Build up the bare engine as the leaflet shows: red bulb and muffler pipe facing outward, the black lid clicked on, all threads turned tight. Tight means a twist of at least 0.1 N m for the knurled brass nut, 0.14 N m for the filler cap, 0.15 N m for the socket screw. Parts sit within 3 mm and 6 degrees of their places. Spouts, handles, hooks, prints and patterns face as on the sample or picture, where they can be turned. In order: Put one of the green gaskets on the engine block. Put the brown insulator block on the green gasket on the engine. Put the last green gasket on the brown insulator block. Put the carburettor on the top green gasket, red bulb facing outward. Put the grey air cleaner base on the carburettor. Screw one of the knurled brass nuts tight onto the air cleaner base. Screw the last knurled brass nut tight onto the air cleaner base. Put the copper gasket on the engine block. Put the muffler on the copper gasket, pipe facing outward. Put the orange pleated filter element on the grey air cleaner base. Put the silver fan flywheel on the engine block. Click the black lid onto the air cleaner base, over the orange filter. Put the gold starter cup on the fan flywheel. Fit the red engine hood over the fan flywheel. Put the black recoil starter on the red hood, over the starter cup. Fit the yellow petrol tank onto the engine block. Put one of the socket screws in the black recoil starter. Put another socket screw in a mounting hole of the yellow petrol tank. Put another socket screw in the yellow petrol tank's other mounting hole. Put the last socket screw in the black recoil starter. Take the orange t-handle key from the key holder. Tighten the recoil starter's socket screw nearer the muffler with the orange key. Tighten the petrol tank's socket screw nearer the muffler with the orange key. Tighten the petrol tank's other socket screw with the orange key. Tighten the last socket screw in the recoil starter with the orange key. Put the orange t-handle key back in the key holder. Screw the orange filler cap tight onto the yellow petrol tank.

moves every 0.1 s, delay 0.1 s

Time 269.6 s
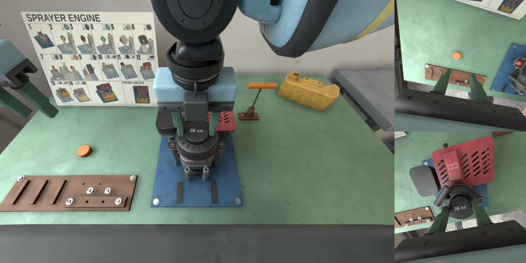C555 R499562293502600500600498503053e576501290 L420554301500600501600500500044e363522253 E500554

R500499500
hold
hold
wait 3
R500500500500500500510
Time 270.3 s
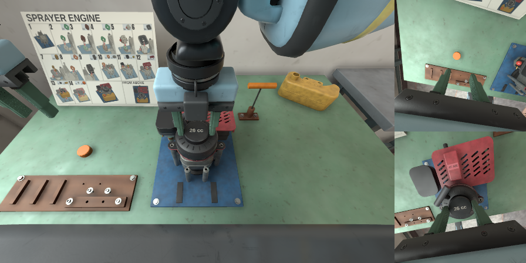C555 R499562293502600499600498503053e576501290 L420554301500600501600500500044e363522253 E500554

R500500500500500500507
hold
hold
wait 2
R501489500
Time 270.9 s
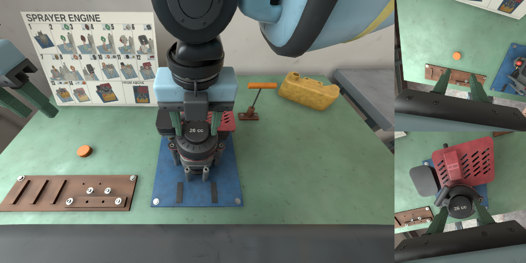C555 R499562293502600499600498503060e576501290 L420554301500600501600500500044e363522253 E500554

R504479503
R517481514501503500500
R531489526500506500500
R539496533500508501500
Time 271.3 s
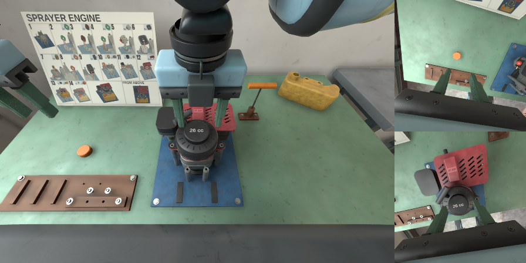C555 R503556296502600500600498501060e579500289 L420554301500600501600500500044e363522253 E500554

R541501534500508501478e532507493
R541503534500508500500
R540503534500508499500
R540503534500508499500
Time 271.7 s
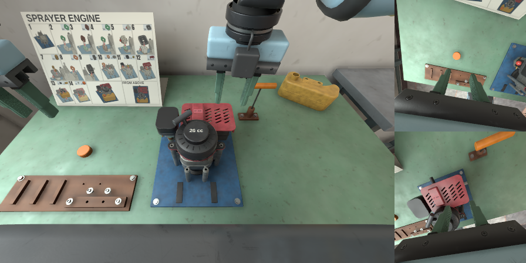C555 R519555310501600500599499489038e593503286 L420554301500600501600500500044e363522253 E500554

R540503534501508500500
R540503533501508500500e517507494
R541503533500508500500e513506495
R540503534500508500500e510505496
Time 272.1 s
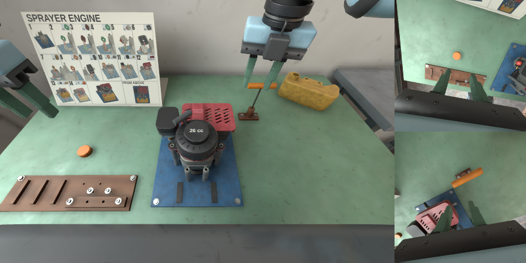C555 R537557325501600500597499477038e602508283 L420554301500600501600500500044e363522253 E500554

R540504534500508500500e508507498
R540507533501508499500
R539511533501508499500
R538514533501508500500
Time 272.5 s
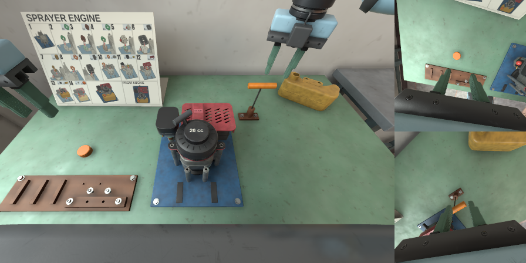C555 R554558340501600499594499465038e605511282 L420554301500600501600500500044e363522253 E500554

R538516532500508500500
R538517532500507500500
R537516532501507499500
R537515531501507499500e485509512
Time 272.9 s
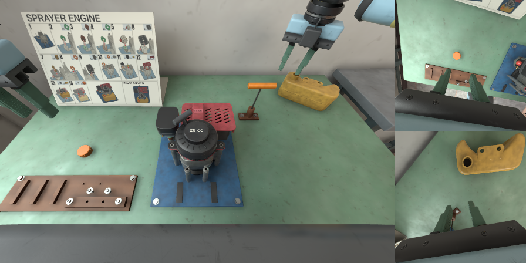C555 R571565354500600499589499455038e604517285 L420554301500600501600500500044e363522253 E500554

R535515530501507500500
R527512523501506500500
R517508515
R507503507501501499500
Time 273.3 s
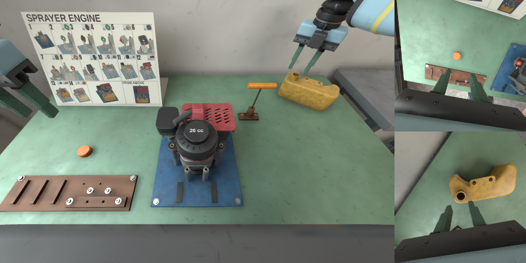C555 R586572366500600499584499446038e597522290 L420554301500600501600500500044e363522253 E500554

hold
hold
hold
R500511501
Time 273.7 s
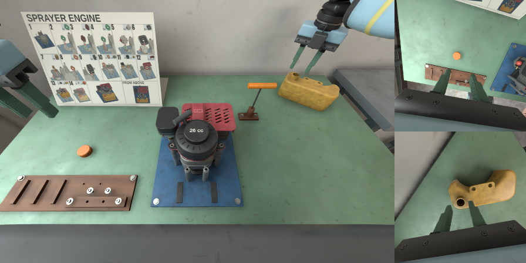C555 R587572368501600500583499445038e595523292 L420554301500600501600500500044e363522253 E500554

R500521501499500500500
R501520500
R500511500
R500505500
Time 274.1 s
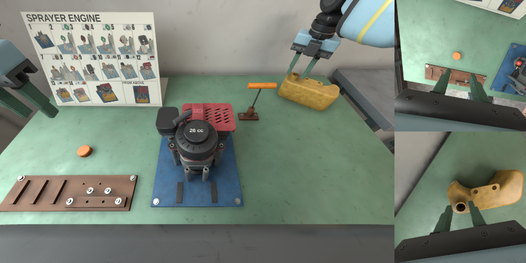C555 R587579368501600499583499445038e595526292 L420554301500600501600500500044e363522253 E500554

hold
hold
R499500500500500500462
hold
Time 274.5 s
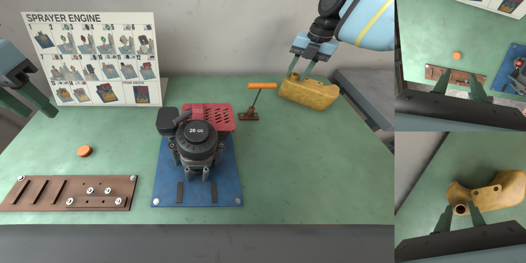C555 R588580368501600499583499445038e596527292 L420554301500600501600500500044e363522253 E500554

hold
hold
hold
hold
R501489496
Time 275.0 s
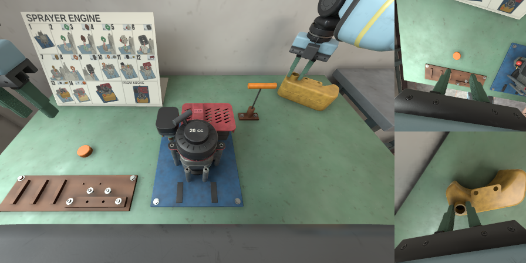C555 R587580368501600499583499445026e596527292 L420554301500600501600500500044e363522253 E500554

R501481491
R501483480e526486484
R501492469e537488476
R502496463e539491473
